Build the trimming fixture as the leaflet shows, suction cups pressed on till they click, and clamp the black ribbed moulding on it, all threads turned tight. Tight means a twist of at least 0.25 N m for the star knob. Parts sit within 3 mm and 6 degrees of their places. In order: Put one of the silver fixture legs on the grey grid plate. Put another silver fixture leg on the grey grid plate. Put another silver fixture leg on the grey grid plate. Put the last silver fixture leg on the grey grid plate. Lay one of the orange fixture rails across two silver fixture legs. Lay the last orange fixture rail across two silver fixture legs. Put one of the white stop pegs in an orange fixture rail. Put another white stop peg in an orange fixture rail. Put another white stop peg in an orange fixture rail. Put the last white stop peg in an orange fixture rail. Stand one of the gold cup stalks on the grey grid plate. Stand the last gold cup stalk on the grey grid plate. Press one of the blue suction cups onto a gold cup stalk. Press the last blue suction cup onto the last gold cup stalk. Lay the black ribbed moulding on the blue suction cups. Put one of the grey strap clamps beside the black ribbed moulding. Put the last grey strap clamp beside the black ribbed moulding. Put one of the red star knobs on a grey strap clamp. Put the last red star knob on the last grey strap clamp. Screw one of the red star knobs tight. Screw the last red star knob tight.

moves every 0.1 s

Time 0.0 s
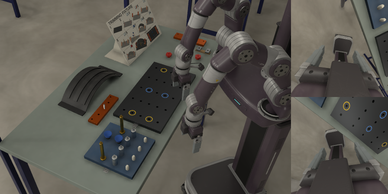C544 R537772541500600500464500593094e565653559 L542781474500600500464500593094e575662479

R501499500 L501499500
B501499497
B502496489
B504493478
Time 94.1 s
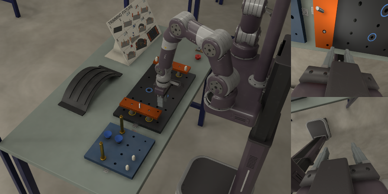C544 R640756644500600500545500589074e622645603 L517801553501600501544499590034e530677536

L476505449
L476505449
L476506449
L475506449
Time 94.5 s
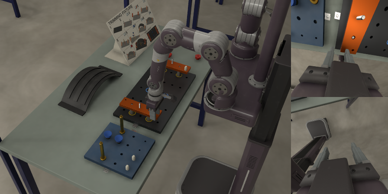C544 R640755644500600500545500589074e622645603 L506803530501600501544499590034e521679522

L475505449
L475505449
L475506449
L475506449
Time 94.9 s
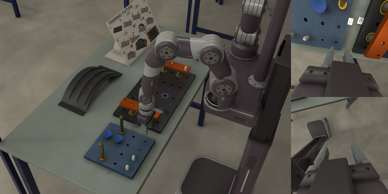C544 R640755644500600500545500589074e622645603 L495806509501600501544499590034e515682506

L475505449
L476505450
L478505453
L481506459
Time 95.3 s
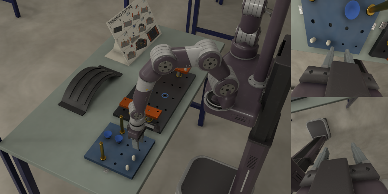C544 R640755644500600500545500589074e622645603 L485808490501600501544499590034e511686492

L487510472
L492513485
L497509494
L499503498
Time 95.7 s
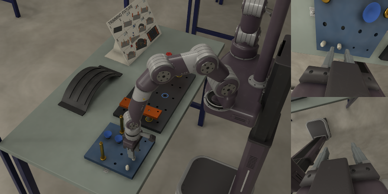C544 R640755644500600500545500589074e622645603 L482812482501600500544499590034e509691487

hold
hold
hold
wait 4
L501500501
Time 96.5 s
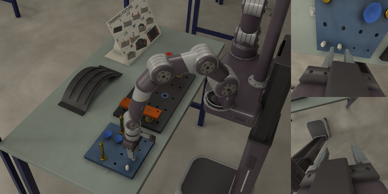C544 R640755644500600500545500589074e622645603 L481813482500600500544500590034e509691487

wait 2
L500499500
hold
L500501500
L500510500
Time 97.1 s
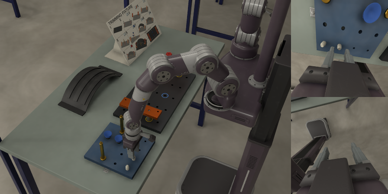C544 R640755644500600500545500589074e622645603 L481813482500600500544500590034e509692487

L500519500500501500500
L500522500
L500519500
L500511500
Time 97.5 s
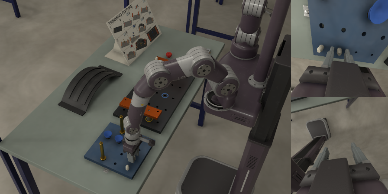C544 R640755644500600500545500589074e622645603 L481820482501600500545500589034e506699487

hold
hold
L501499500500500501465
hold
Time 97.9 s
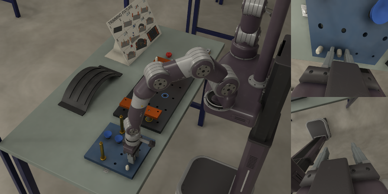C544 R640755644500600500545500589074e622645603 L481822482500600500545500589020e506700487

hold
hold
hold
hold
L501488500
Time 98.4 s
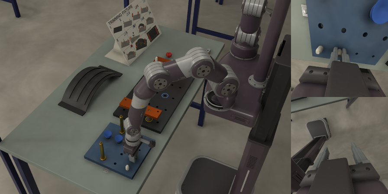C544 R640755644500600500545500589074e622645603 L481822482500600500545500589014e506700487

L500477502
L500471513
L499472526
L498476539
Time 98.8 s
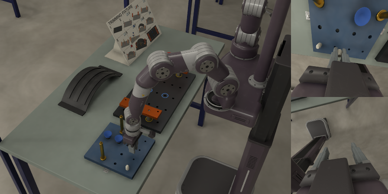C544 R640755644500600500545500589074e622645603 L481812487499600500545501589014e509691491

L497482548
L496486553
L495488553
L493489553
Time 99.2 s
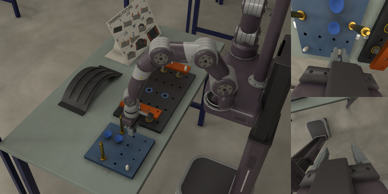C544 R640755644500600500545500589074e622645603 L479805510500600499545501589014e510686505

L492489553
L491490553
L490491553
L490491553
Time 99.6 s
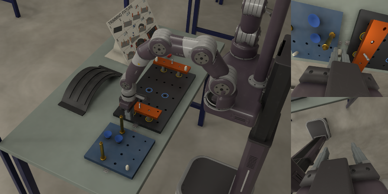C544 R640755644500600500545500589074e622645603 L475801532500600499545501589014e511685519

L490491553
L490492553
R501499499 L490492552
L490492548
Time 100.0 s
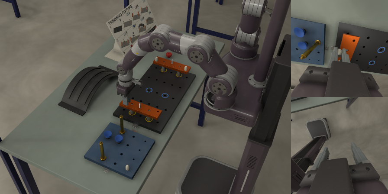C544 R640755644500600500545500589074e622645603 L471798554500600499545500589014e512688531

L491494541
L494501529
L497507517
L499507506
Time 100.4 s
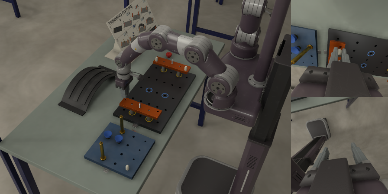C544 R640755644500600500545500589074e622645603 L469799565500600500545500589014e512693538

hold
L500500499500499500500
hold
L501499499500500500500
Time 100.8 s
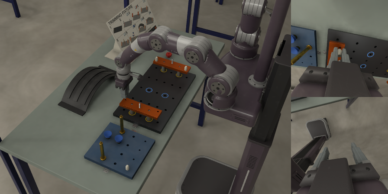C544 R640755644500600500545500589074e622645603 L469799565500600500544500590014e511694538

hold
hold
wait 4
L500499498
hold
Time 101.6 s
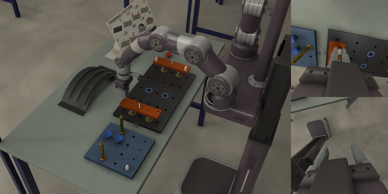C544 R640755644500600500545500589074e622645603 L469799565500600500545500589014e511694538

hold
hold
L502503500
L503507501501500500500
L502508501
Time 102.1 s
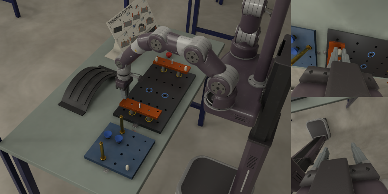C544 R640755644500600500545500589074e622645603 L469801565500600500545500589014e511695538

L501506500
L501505499
L501504499
hold
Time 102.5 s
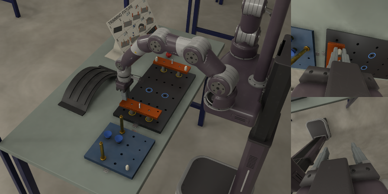C544 R640755644500600500545500589074e622645603 L470804565501600501545499589014e511697539

hold
hold
L500503499
L500507499
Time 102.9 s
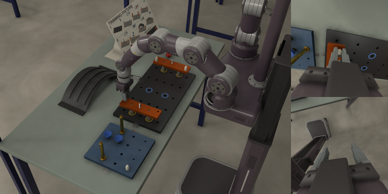C544 R640755644500600500545500589074e622645603 L470805565501600501545499589014e511697539

hold
L501502499500500500517
hold
hold
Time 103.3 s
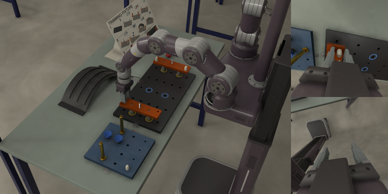C544 R640755644500600500545500589074e622645603 L470806565501600501545499589031e510699539

hold
L500497499
L500487499
L501476497
L503470491
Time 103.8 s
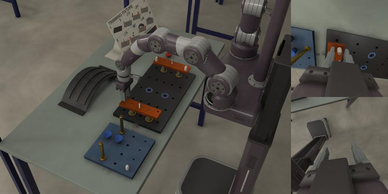C544 R640755644500600500545500589074e622645603 L469801565500600501545499589031e511695538

L506472481
L510485465
L513499451
L515507445
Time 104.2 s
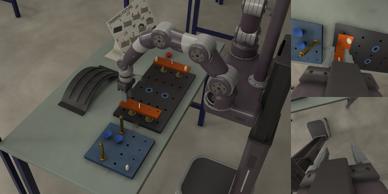C544 R640755644500600500545500589074e622645603 L473795552500600501545499589031e513685531

L515508444500500499503
L515509444
L513509444
L511509443
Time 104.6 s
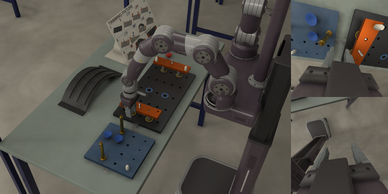C544 R640755644500600500545500589074e622645603 L478798530501600502545498589034e513682518

L509509443
L506509442
L503510442
L500510442
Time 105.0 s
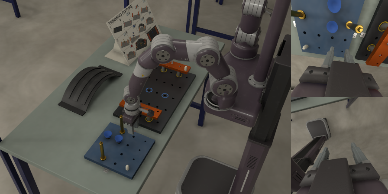C544 R640755644500600500545500589074e622645603 L481802506501600502545498589034e511683503

L496510443
L492510443
L490511444
L490510447498500501500
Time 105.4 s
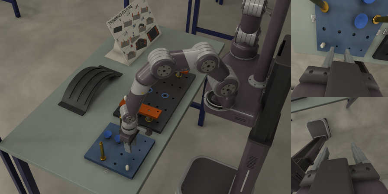C544 R640755644500600500545500589074e622645603 L478807483501600502545498589034e510688488

L491509453
L494512467
L497513481
L499509492
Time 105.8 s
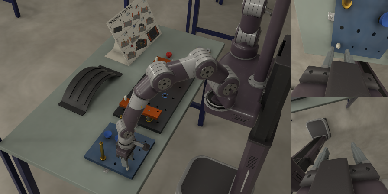C544 R640755644500600500545500589074e622645603 L475812469500600501545499589034e509694479

hold
L500500500
hold
hold
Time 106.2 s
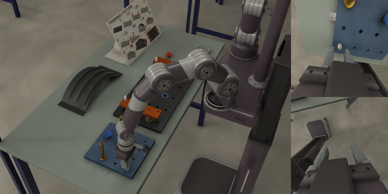C544 R640755644500600500545500589074e622645603 L475813468500600500545500589034e508695479

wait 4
L500499501
hold
hold
hold
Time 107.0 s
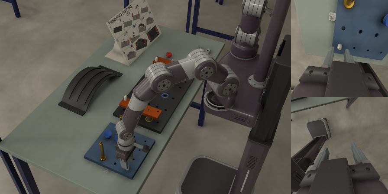C544 R640755644500600500545500589074e622645603 L474813469500600500545500589034e508695479

L501510502
L500520502
L500524502
L500520501
